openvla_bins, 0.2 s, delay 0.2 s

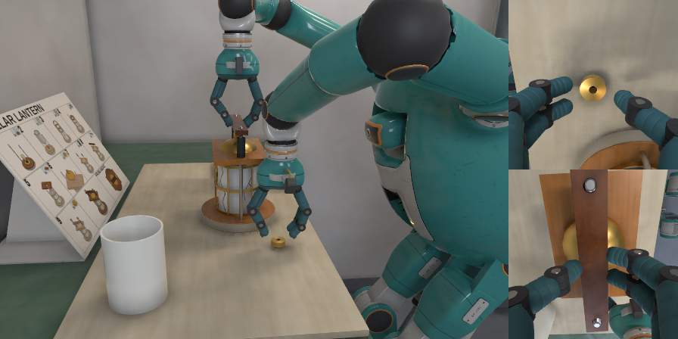R -36 -107 844, -1 95 32, 99 -3 13, 21, tips 0 -18 144, 12 19 146, -12 19 146. L 48 115 769, -1 95 32, -99 3 -12, 38, tips 0 28 146, 12 -27 147, -12 -27 146. Base. Camera 403, 1 -95 -31

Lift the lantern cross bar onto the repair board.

116 107 132 128 128 128 12 128 128 128 128 128 128 128 128 128 127 95 117 128 128 128 78 128 128 128 128 128 128 128 128 128 128 128 128
